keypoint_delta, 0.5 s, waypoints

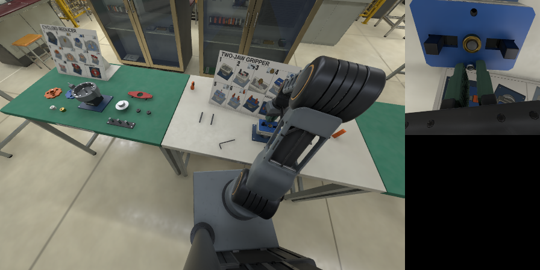R 354 563 436, 1 100 1, -100 1 -3, 14. Base. Camera 661, 0 86 51, 100 0 0

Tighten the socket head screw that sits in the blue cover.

R488500492473500518527500482 B500500500
